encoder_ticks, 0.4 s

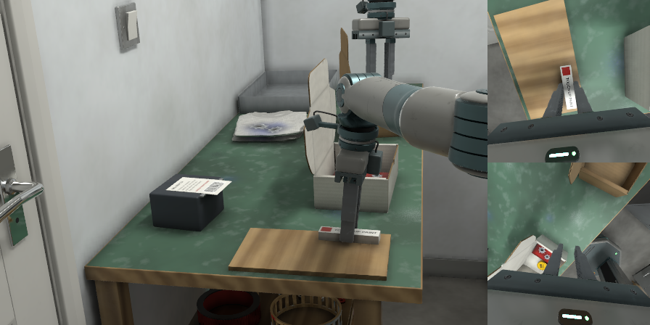R joints 129 46 -114 102 -59 83 -67, 573 -255 182, 1 14 -99, -90 -44 -7, 30. L joints 102 44 -99 108 -87 83 -121, 606 226 26, 10 -1 -99, -8 -100 0, 25. Torso joints 523. Base. Camera 499 1318 543, 25 -91 -32, -97 -24 -7
3514,2575,746,3207,1375,2997,1290,30,3209,2548,917,3275,1057,2995,666,25,523,0,0,2048

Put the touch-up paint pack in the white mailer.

3514,2576,746,3208,1374,2996,1290,30,3238,2546,932,3267,1088,3022,659,23,523,0,0,2048
